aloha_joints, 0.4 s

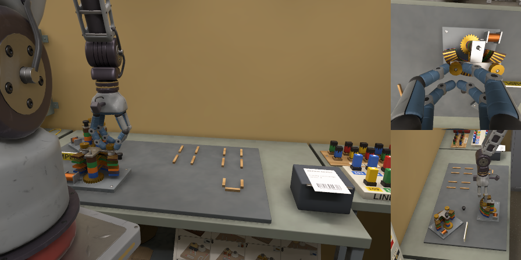R joints -25 34 121 0 25 -84, 654 193 114, -1 0 -100, -32 95 0, 20, tips 18 -18 147, 18 18 146, -18 8 143, -18 -8 143. Torso joints 498. Base. Camera 84 -312 388, 87 38 -31, 40 -92 1
[-0.428, 0.587, 2.117, 0.006, 0.443, -1.475, 0.16, 0.018, -0.018, 0.147, 0.018, 0.018, 0.146, -0.018, 0.008, 0.143, -0.018, -0.008, 0.143, 0.498, 0.000, 0.000, 0.000]

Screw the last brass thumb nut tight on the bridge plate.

[-0.396, 0.574, 2.143, 0.013, 0.431, -0.540, 0.04, 0.018, -0.010, 0.144, 0.018, 0.006, 0.142, -0.018, 0.007, 0.143, -0.018, -0.007, 0.143, 0.498, 0.000, 0.000, 0.000]
